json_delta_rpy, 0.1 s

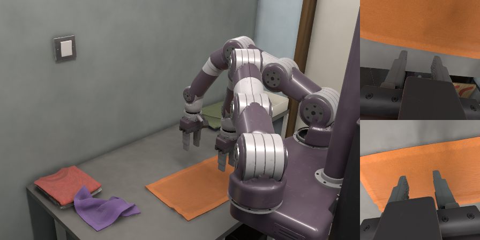R 545 -205 915, 0 1 -100, -18 -98 -1, 45. L 353 -173 915, 0 0 -100, -17 -98 0, 45. Base. Camera -254 881 1667, 56 -71 -43, -78 -63 2

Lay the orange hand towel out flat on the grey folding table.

{"right": {"position": {"x": -0.2, "y": 0.2, "z": -13.9}, "rotation": {"roll": 0.0, "pitch": -0.1, "yaw": -0.2}}, "left": {"position": {"x": -0.5, "y": -0.2, "z": -13.7}}}
